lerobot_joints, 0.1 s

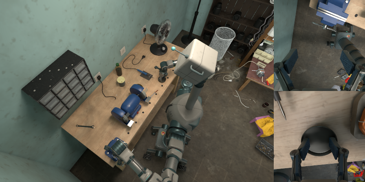R joints 98 107 -110 131 -102 80 -131, 252 -461 17, 0 0 -100, -39 -92 0, 53. L joints 6 117 17 111 123 -98 26, 337 419 322, 0 0 -100, 0 -100 0, 96. Torso joints 367. Base. Camera 148 574 1472, 19 -48 -86, -95 -29 -4
{"right_j1.pos": 97.5, "right_j2.pos": 106.7, "right_j3.pos": -110.3, "right_j4.pos": 131.5, "right_j5.pos": -101.6, "right_j6.pos": 79.9, "right_j7.pos": -130.6, "right_grip.pos": 55, "left_j1.pos": 6.1, "left_j2.pos": 116.9, "left_j3.pos": 16.8, "left_j4.pos": 110.7, "left_j5.pos": 122.9, "left_j6.pos": -98.4, "left_j7.pos": 26.3, "left_grip.pos": 100, "t1.pos": 367.0, "forward.pos": 0.0, "left.pos": 0.0, "turn_left.pos": 0.0}

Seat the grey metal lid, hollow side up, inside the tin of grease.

{"right_j1.pos": 97.8, "right_j2.pos": 106.7, "right_j3.pos": -109.5, "right_j4.pos": 131.7, "right_j5.pos": -101.0, "right_j6.pos": 80.8, "right_j7.pos": -130.5, "right_grip.pos": 55, "left_j1.pos": 6.1, "left_j2.pos": 116.9, "left_j3.pos": 16.8, "left_j4.pos": 110.7, "left_j5.pos": 122.9, "left_j6.pos": -98.4, "left_j7.pos": 26.3, "left_grip.pos": 100, "t1.pos": 367.1, "forward.pos": 0.0, "left.pos": 0.0, "turn_left.pos": 0.0}
